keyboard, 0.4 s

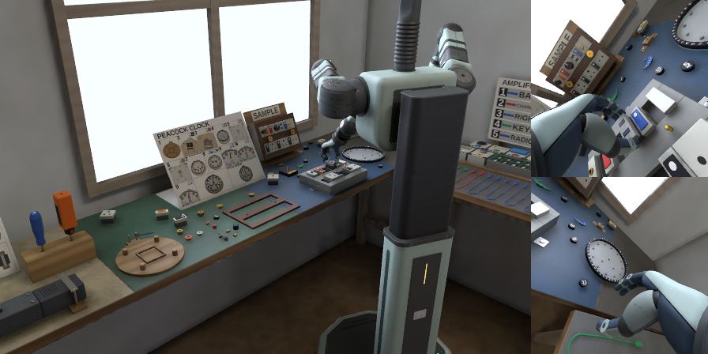R 558 686 1884, -1 100 0, -31 0 95, 54, tips 13 6 104, 20 72 105, 6 73 105, -8 34 55. L 258 731 1826, 0 100 0, 67 0 -74, 39, tips 13 -13 104, 20 -65 105, 5 -65 105, -8 -37 47. Base. Camera 800, -1 40 92, 100 2 0

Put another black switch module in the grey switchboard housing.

R> x1 L> f5 w1 x15 thumb 0 -1 0 middle 0 1 0
